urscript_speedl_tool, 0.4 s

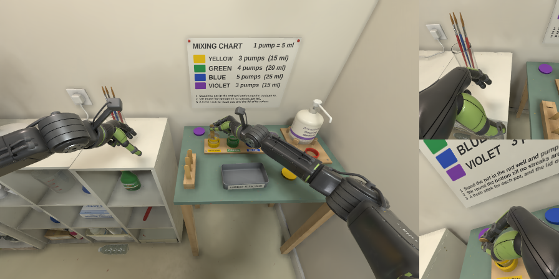R 15 462 569, -85 47 23, 26 1 96, 0, tips 14 39 125, 23 49 125, 7 52 125, -10 43 56, -22 42 51. L -244 384 393, 40 89 23, 51 0 -86, 80, tips 15 1 124, 24 -94 125, 6 -94 125, -10 -40 66, -21 -39 60. Base. Head 0 43. Camera 577, 0 68 73, 100 0 0

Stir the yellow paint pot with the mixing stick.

speedl(in_tool([-0.007, 0.048, -0.013, 0.00, 0.00, 0.00]), a=5) # right
rq_move(255) # right
set_thumb([0.000, 0.000, 0.000]) # right
set_index([0.000, 0.000, 0.000]) # right
set_middle([0.000, 0.000, 0.000]) # right
set_ring([0.000, 0.000, 0.000]) # right
set_little([0.000, 0.000, 0.000]) # right
speedl(in_tool([0.002, 0.001, 0.001, 0.00, 0.00, 0.00]), a=5) # left
rq_move(43) # left
set_thumb([0.000, 0.000, 0.000]) # left
set_index([0.000, 0.000, 0.000]) # left
set_middle([0.000, 0.000, 0.000]) # left
set_ring([0.000, 0.000, 0.000]) # left
set_little([0.000, 0.000, 0.000]) # left
set_base([0.000, 0.000, 0.000])
set_head([0.00, 0.00])
